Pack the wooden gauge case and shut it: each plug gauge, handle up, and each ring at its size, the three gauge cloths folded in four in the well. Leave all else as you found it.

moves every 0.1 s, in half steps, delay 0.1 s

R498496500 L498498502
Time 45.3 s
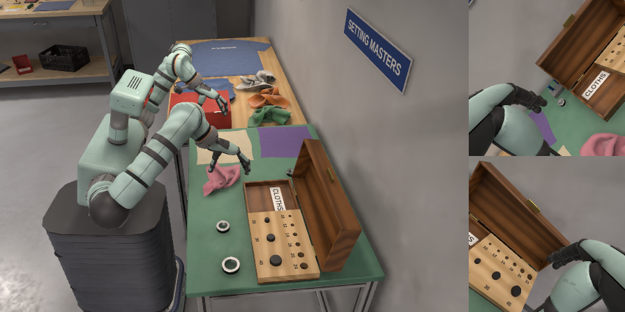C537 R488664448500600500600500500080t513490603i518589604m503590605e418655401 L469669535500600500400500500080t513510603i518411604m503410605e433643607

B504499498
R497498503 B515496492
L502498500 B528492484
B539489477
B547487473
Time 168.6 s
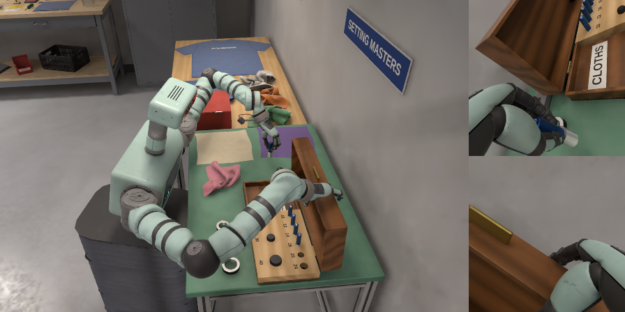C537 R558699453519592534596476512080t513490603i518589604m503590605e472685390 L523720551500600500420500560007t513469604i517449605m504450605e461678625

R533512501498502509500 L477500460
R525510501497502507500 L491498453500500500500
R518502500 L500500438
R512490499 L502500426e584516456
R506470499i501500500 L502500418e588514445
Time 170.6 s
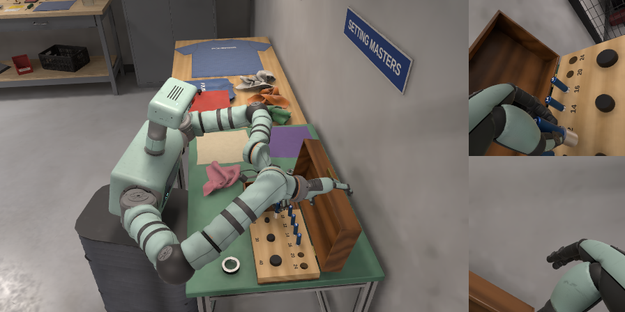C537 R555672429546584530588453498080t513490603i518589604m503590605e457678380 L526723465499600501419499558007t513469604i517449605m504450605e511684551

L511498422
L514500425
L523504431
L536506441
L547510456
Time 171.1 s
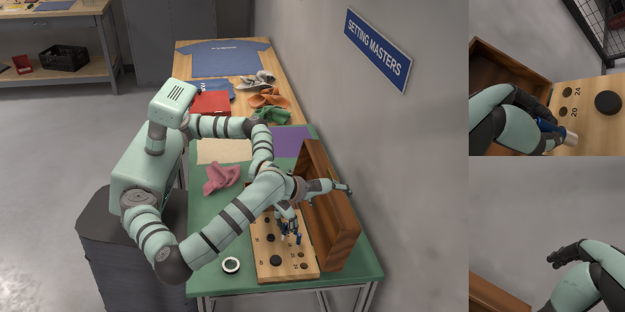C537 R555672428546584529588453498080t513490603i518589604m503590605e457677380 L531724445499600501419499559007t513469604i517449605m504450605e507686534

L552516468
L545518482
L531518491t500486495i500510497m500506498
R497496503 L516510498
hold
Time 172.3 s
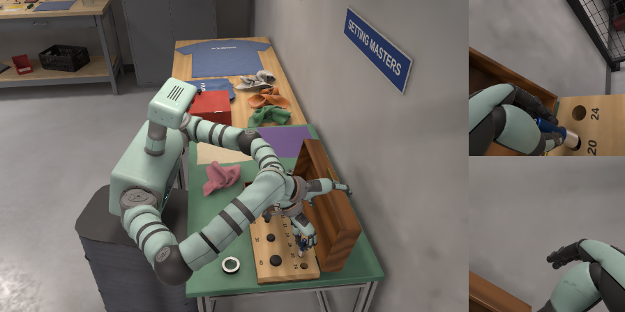C537 R555672429546584529588453498080t513490603i518589604m503590605e457677380 L543730436500600500419500559007t512469604i518449605m503451605e503692522

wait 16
Lt502486495
hold
hold
hold
hold
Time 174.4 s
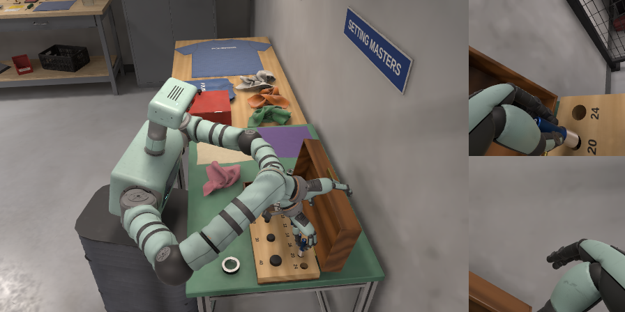C537 R555672429546584529588453498080t513490603i518589604m503590605e457677380 L543730436500600500419500559007t513470604i518449605m503451605e503692522

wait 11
L495496505498500498500
L495496507497500495500
L496496509497500495500
L495496507497500497500
L497500505
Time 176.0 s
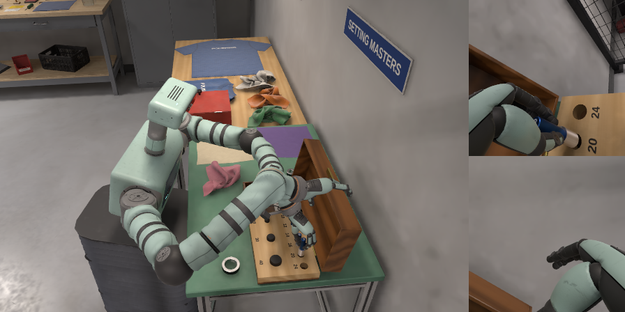C537 R555672429546584529588453498080t513490603i518589604m503590605e457677380 L543730437503600498419504559007t513470604i518449605m503451605e505692525

L497504503500500498500
hold
L498498502
L498500502
hold
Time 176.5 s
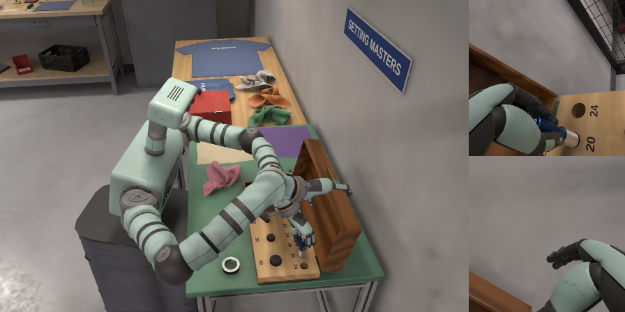C537 R555672429546584529588453498080t513490603i518589604m503590605e457677380 L543731437504600497419505559007t513470604i518449605m503451605e505693525

L497500503
L497500503
L499502504
L499502504
L497504503
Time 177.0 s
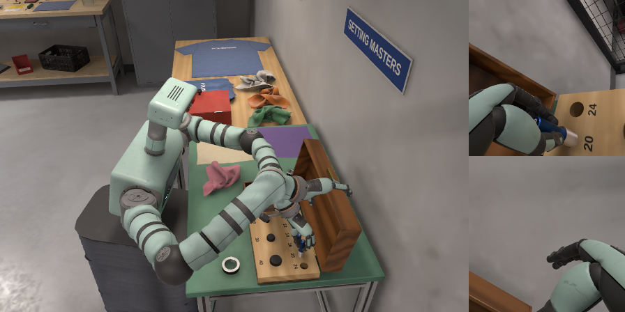C537 R555672429546584529588453498080t513490603i518589604m503590605e457677380 L543733437504600497419505559007t513470604i518449605m503451605e505694525

L497506503
L498504502
L498504502
L497506503
L497504503
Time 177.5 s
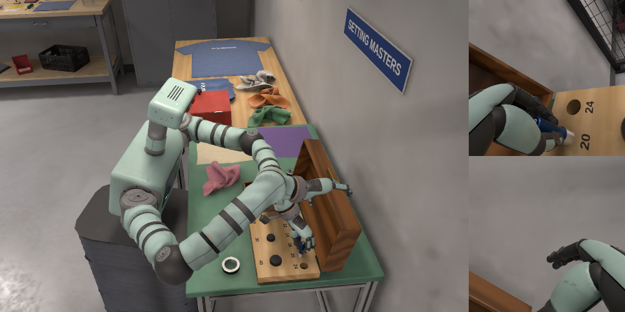C537 R555672429546584529588453498080t513490603i518589604m503590605e457677380 L543735437504600497419505559007t513470604i518449605m503451605e505695525

L497502505
L499502504
L498502502
hold
L497500503
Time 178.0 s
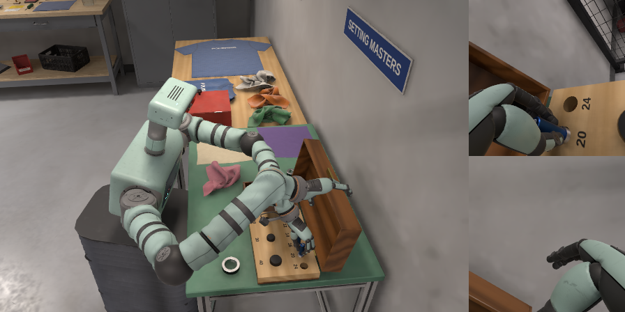C537 R555672429546584529588453498080t513490603i518589604m503590605e457677380 L543737437504600497419505559007t513470604i518449605m503451605e505696525

L497502503
L498502502
L498504502
L498496502
hold
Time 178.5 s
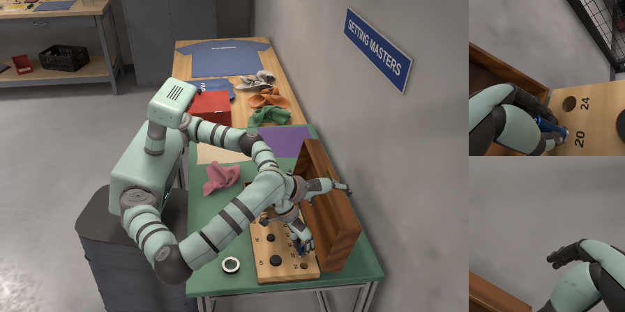C537 R555672429546584529588453498080t513490603i518589604m503590605e457677380 L543737437504600497419505559006t513469604i518449605m503451605e505696525

L498498502
hold
hold
hold
hold
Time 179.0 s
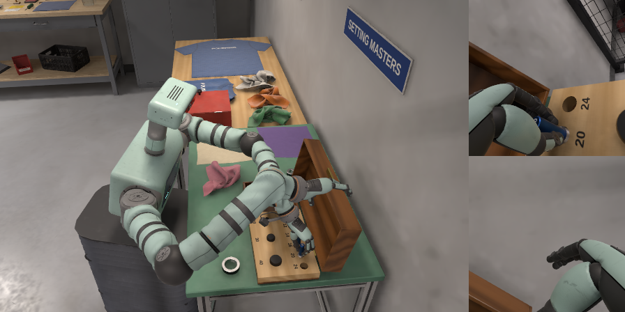C537 R555672429546584529588453498080t513490603i518589604m503590605e457677380 L543737437504600497419505559006t513470604i518449605m503451605e505696525

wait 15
Lt501487496i499511496
hold
hold
hold
hold
hold
hold
hold
hold
hold
hold
hold
Lt501488496i500509497m500504498
Lt500495499i500504499m500501500
Lt500501500i500499500m500499500
hold
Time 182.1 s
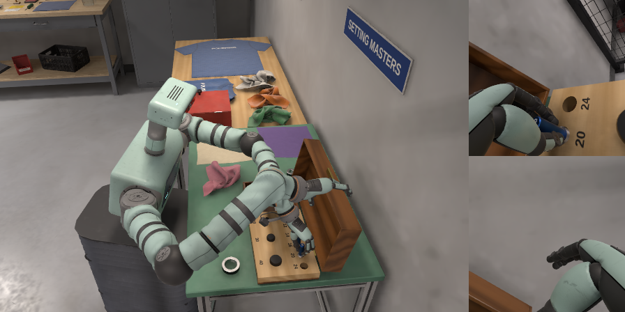C537 R555672429546584529588453498080t513490603i518589604m503590605e457677380 L543737437504600497419505559007t513470605i518449605m503451605e505696525

Lt500502500i499498500m500498500
Lt500502500i500498500m500498500
Lt500505500i500495500m500495500
Lt500509500i500491500m500491500
Li500493500
Li500497500
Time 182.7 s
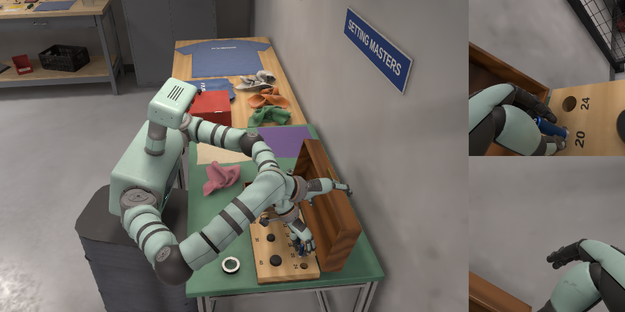C537 R555672429546584529588453498080t513490603i518589604m503590605e457677380 L543737437504600497419505559022t513478605i518442605m503444605e505696525

hold
hold
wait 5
L497486503
L497472503
L499464504
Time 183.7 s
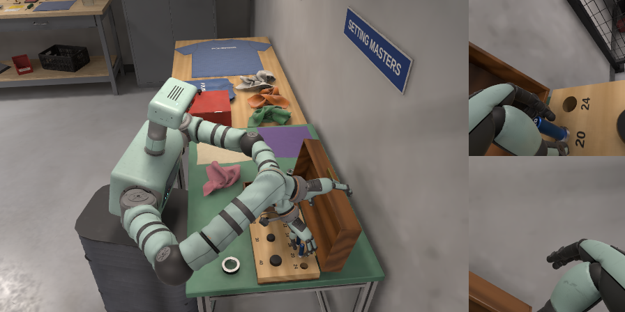C537 R555672429546584529588453498080t513490603i518589604m503590605e457677380 L543735437504600497419505559028t512481605i518440605m503440605e505695525

L499462504
L497464503
L497466503
L498476502
hold
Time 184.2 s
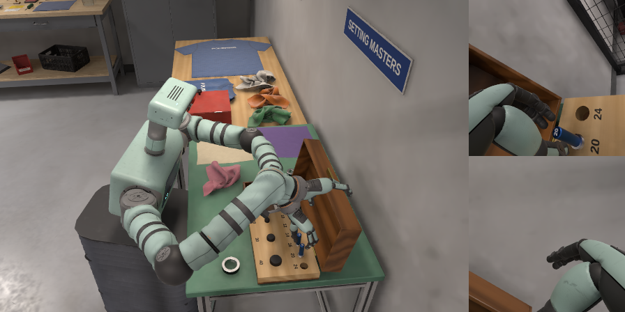C537 R555672429546584529588453498080t513490603i518589604m503590605e457677380 L543727437504600497419505558028t512481605i518440605m503440605e504691525

L497496503
hold
hold
L474488529500498502500
L451480554503498505500
R503498512 L449482565503498505500
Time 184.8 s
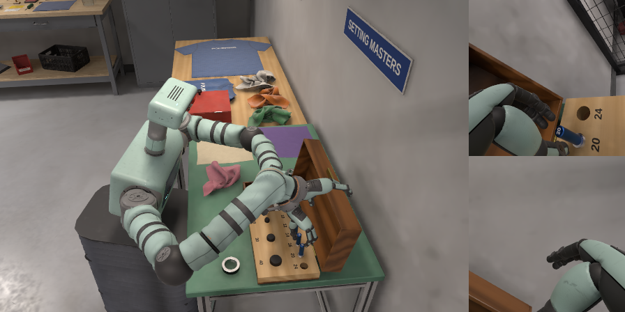C537 R555672428546584530588453498080t513490603i518589604m503590605e457677380 L539725441503600498419504558028t512481605i518440605m503440605e507689531

R507502521498498502500 L456484567503498505500
R512508526499496504500 L467488573
R517510531501494506500 L477492579
R521510538499494506500 L482494584
R521510540499494506500 L485494586
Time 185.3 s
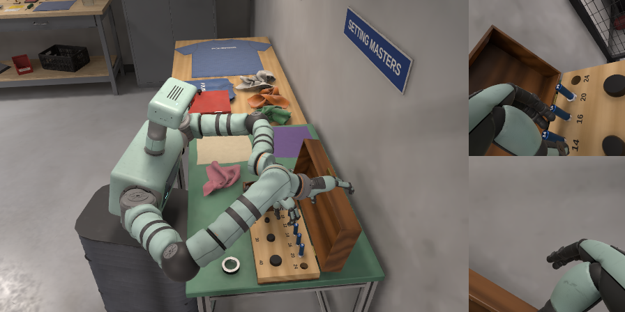C537 R558675435541586531590456501080t513490603i518589604m503590605e463678384 L530722460501600499418502557028t512481605i518440605m503440605e511686552

R522512542499494506500 L487496585
R521512540499494506500 L486496583
R521512540499494506500 L486494583
R521512540499494506500 L486494583
R521512540499494506500 L487496585
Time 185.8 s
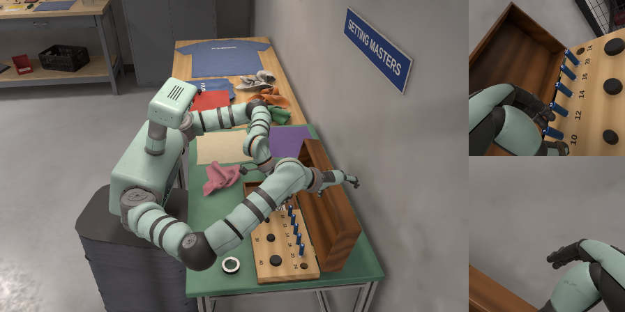C537 R565679446533588533592463507080t513490603i518589604m503590605e473678392 L526722483501600499418501557028t512481605i518440605m503440605e509685574

R521514538499496506500 L487496585
R517520531500496508500 L486494583
R512526524500496510500 L486494583
R505532513499498515500 L486494583
R501540504498500517500 L486496583
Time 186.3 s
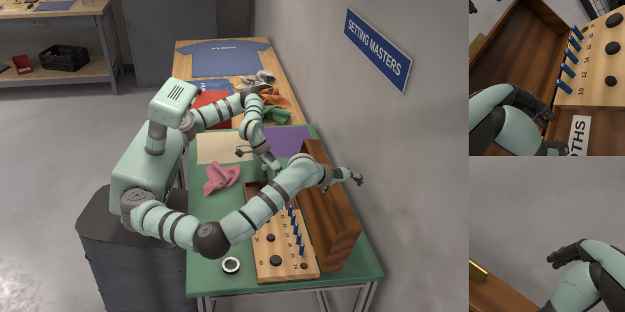C537 R570685454525591534595470511080t513490603i518589604m503590605e478679399 L523721504501600499418501557028t512481605i518440605m503440605e502684592

R498544500499500515500 L486496583
R496544501498500511500 L488494581
R496540499498500509500 L492494582
R493536497499500506500 L496494583502502502500
R491526498 L500494582502504502500
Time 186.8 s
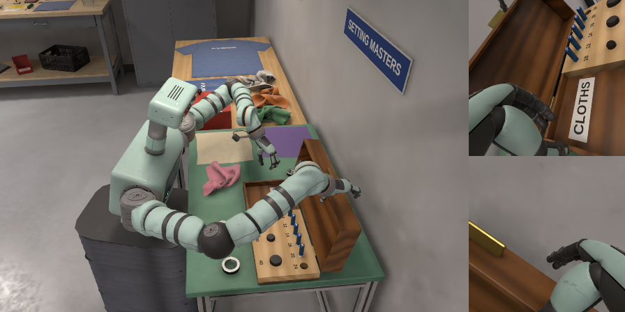C537 R570699454512594532598483512080t513490603i518589604m503590605e480683400 L520720529500600499418501557028t512481605i518440605m503440605e480682617

R489518498 L504492581500506502500
R485506497 L508492580500506500500
R477494499501500496500 L511492577500504500500
R473486498503500493500 L521494555
R468484495503500493500 L531496530
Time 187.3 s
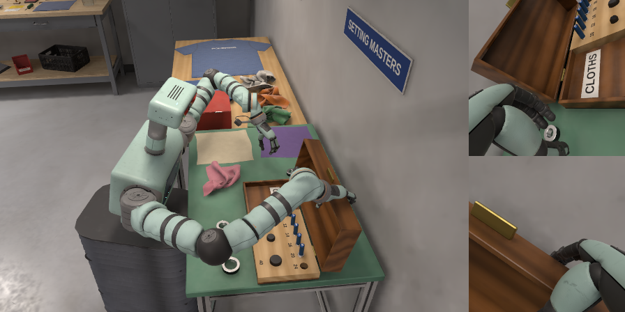C537 R567702454513594532598482511080t513490603i518591604m503590605e478684397 L522719550500600499421501561028t512481605i518440605m503440605e461678625

R462486494502500491500 L535498519502500500500
R457486493502500491500i500496501 L537498516
R452484495502498491500i500495502 L536498514
R450486495504498489500 L535498510
R452490495503500487500i500496502 L537498508
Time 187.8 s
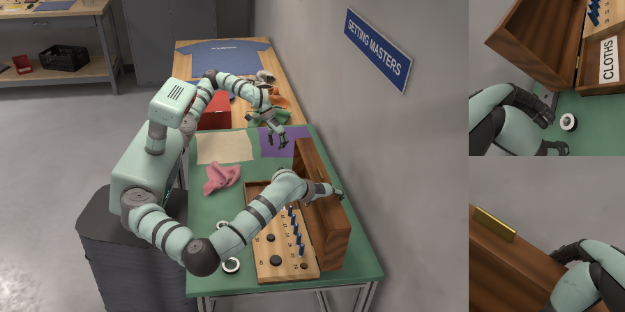C537 R555698453522591535595472511080t513489603i518591603m503590605e468684386 L533720557500600499421500561028t513481605i518440605m503440605e465680625

R452494495504500489500 L539498508
R452498495504498489500i500496501 L540498505
R451500493503498487500i499497501 L540498503502498498500
R451502493503498487500 L539498501502496498500
R452506495503498487500 L538498497e533508482
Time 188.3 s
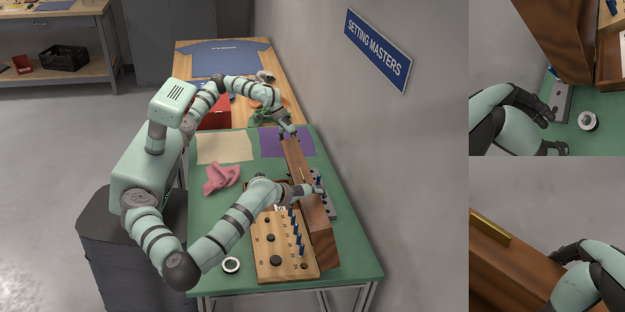C537 R543697452534586537591459510080t513489603i518588605m503590605e457686377 L545720558500600500420500561028t513481605i518440605m503440605e473684622

R452510497503498487500 L540500497500498500500e536508479
R454516496506498488500 L540498497e537514481
R460522495506498488500i500499500 L540500497500498498500
R462524494506496488500i500501500 L539500493
R464526496506496488500i500502499 L528498487502496498500
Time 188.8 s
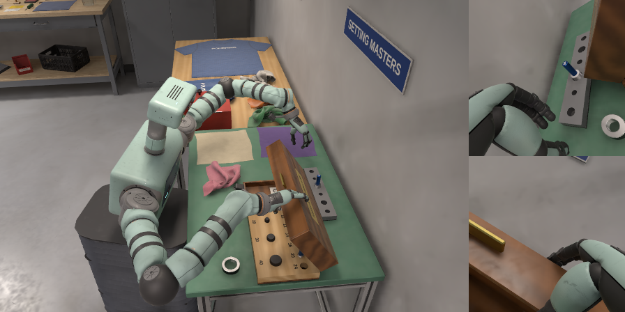C537 R531702450544579542585448509080t513490603i517586605m503590605e445689371 L557721558499600499419500559028t513481605i518440605m503440605e482687616

R465526498506496488500i500503499 L517498478
R469524497506496490500 L515500468500496500500
R477522497505496493500e479530490 L519502459500496500500
R484518500503498493500t500501501 L524504451500496498500
R489512498503498495500 L524504445500496498500
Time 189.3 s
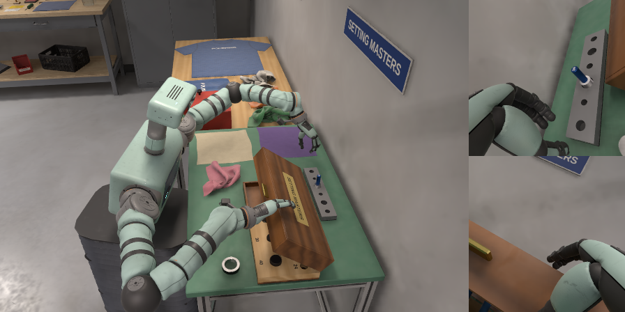C537 R523709450550573547579439509080t513488603i517590604m503590605e437695368 L564721549499600500417500556028t513481605i518440605m503440605e490689609

R494504499t500503501 L522504444500494498500
L518506443500494500500
Rt499504501 L511506442500494500500
Rt499504501 L507508441500494498500
L502508446500496498500
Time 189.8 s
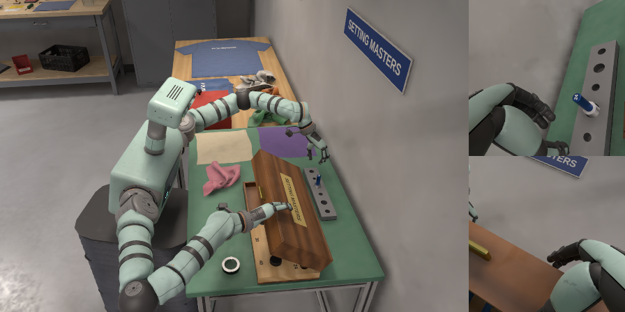C537 R523710449551572548578438509080t513488603i517590604m503590605e436695368 L569724533499600500414499552028t513481605i518440605m503440605e500691597

Rt499505501 L502510454500496498500
L501510467
Rt499505501 L499510478
L497506488
Rt499503500 L497504495
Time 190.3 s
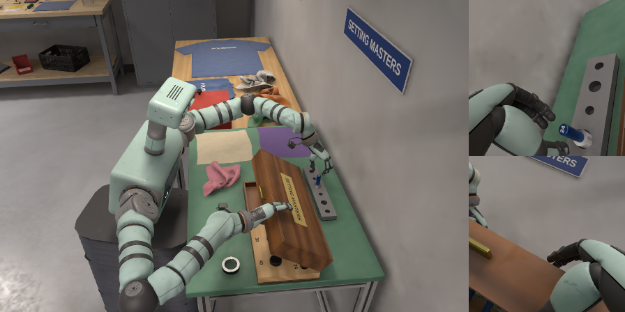C537 R522710449551572548578438509080t513491603i517590604m503590605e436695368 L570727523500600500413500550028t513481605i518440605m503440605e503692592

L498500498
hold
Rt499502500
hold
hold
hold
L498498500
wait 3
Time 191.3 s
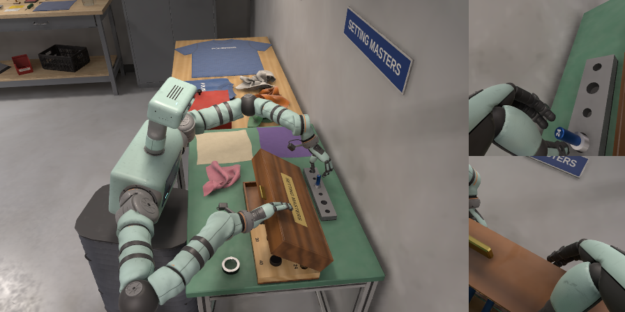C537 R523710449551572548578438509080t513493603i517590604m503590605e436696368 L570728522500600500413500550028t513481605i518440605m503440605e503693592

hold
L498496500
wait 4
L498502500
L498508500
L498512500
L498516500
L498520500
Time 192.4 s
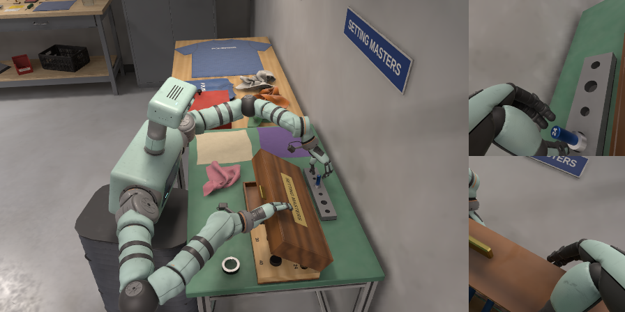C537 R523710449551572548578438509080t513493603i517590604m503590605e436696368 L570731522500600500413500550028t513481605i518440605m503440605e503694592

L498522500
L498520500
L498518500
L498514500
L498508500
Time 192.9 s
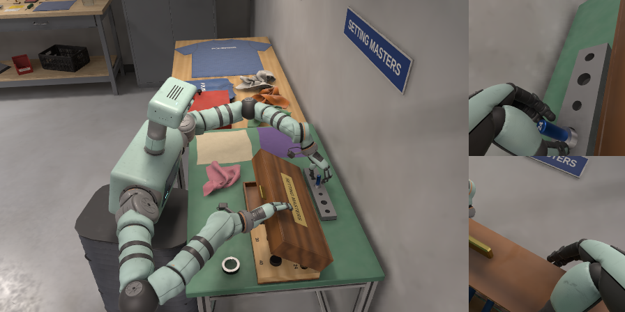C537 R523710449551572548578438509080t513493603i517590604m503590605e436696368 L570737522500600500413500550028t513481605i518440605m503440605e503697592

L498504500
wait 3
Lt500497500i500501500m500501500
Lt500493500i500504500m500505500
hold
Lt500494500i500505500m500505500
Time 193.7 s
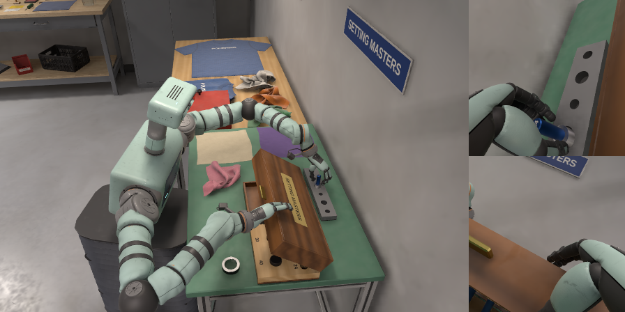C537 R523710449551572548578438509080t513493603i517590604m503590605e436696368 L570738522500600500413500550022t513478605i518442605m503443605e504698592

Lt500494500i500505500m500505500
Lt500495500i500505500m500505500
Lt500495500i500505500m500505500
Lt500499500i500505500m500505500
Lt500495498i500502499m501501499
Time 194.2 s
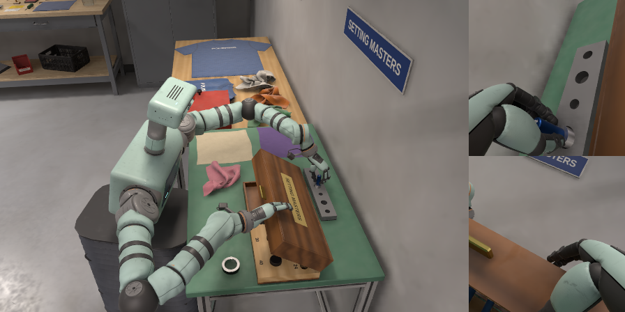C537 R523710449551572548578438509080t513493603i517590604m503590605e436696368 L570738522500600500413500550010t513472605i518448605m503449605e504698592

Lt501488496i499505498m501502499
Lt502482493i499508496m501503497
Li499509497m500505498
Li499510496
Lm500506498
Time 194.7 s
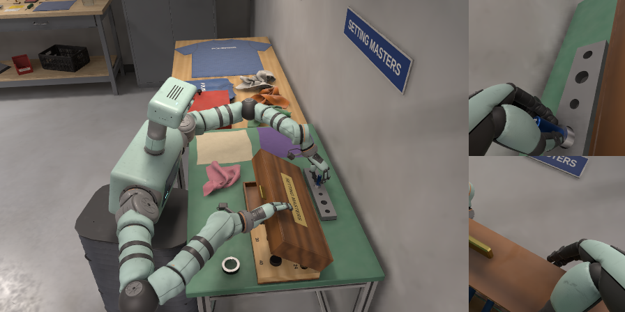C537 R523710449551572548578438509080t513493603i517590604m503590605e436696368 L570738522500600500413500550007t513469604i518449605m503450605e504698592

Li499511496
hold
hold
hold
hold
hold
hold
hold
Rt500502501
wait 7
Lt500485494
hold
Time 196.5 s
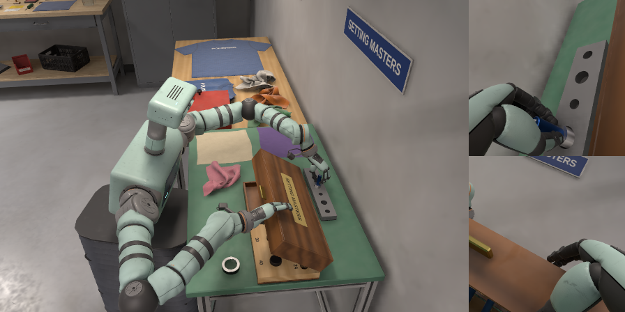C537 R523710449551572548578438509080t513493603i517590604m503590605e436695368 L570738522500600500413500550007t513469604i517449605m503450605e504698592

hold
hold
hold
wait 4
Rt499502500 Lt502486495m501506497
hold
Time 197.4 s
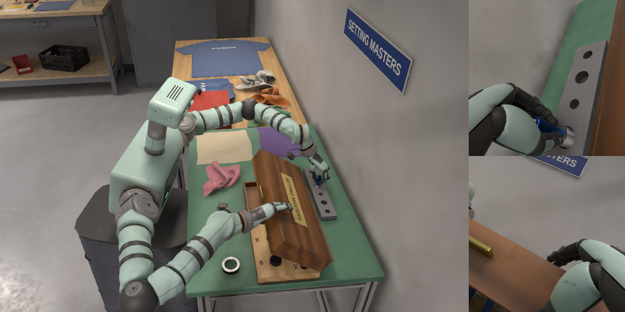C537 R523710449551572548578438509080t513493603i517590604m503590605e436695368 L570738522500600500413500550007t512469604i517449605m503450605e504698592

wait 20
Rt500502500
hold
hold
hold
Rt500501501
hold
hold
hold
hold
hold
hold
hold
hold
hold
Rt499503500
hold
hold
hold
hold
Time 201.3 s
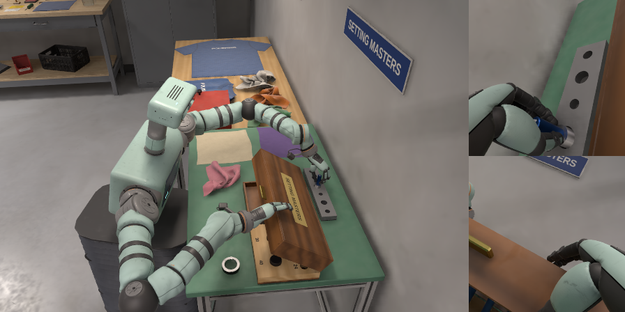C537 R523710449551572548578438509080t513493603i517590604m503590605e436695368 L570738522500600500413500550007t513469604i517449605m504450605e504698592

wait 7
Rt500501501
hold
L496494501
L496486501
L498478500
L498474500
L498474500
Rt500502500 L498482500
